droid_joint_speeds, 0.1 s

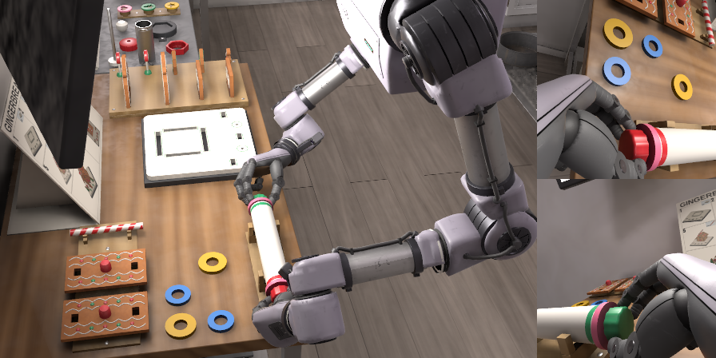R joints -37 24 89 144 -49 -85, 205 -180 914, 26 85 -46, 91 -5 42, 31, tips 15 24 124, 23 71 125, 5 70 125, -11 40 60, -27 37 55. L joints -27 3 111 49 -76 27, 228 105 916, -38 -83 -40, -78 6 62, 31, tips 16 -24 124, 23 -70 126, 5 -70 125, -11 -40 61, -27 -37 55. Torso joints 651. Base. Camera 460 1032 1926, -17 -77 -61, -98 22 0

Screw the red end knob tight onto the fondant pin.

[-0.18, -0.01, 0.77, -1.63, 0.70, 2.21, 0.83, 0.000, 0.000, 0.000, 0.000, 0.000, 0.000, 0.000, 0.000, 0.000, 0.000, 0.000, 0.000, 0.000, 0.000, 0.000, -0.36, 0.06, 0.07, 0.47, 0.91, -1.03, 0.83, 0.001, 0.006, 0.010, -0.001, 0.015, -0.007, 0.000, 0.000, 0.000, 0.000, 0.000, 0.000, 0.000, -0.010, -0.017, 0.000, 0.000, 0.000, 0.00]
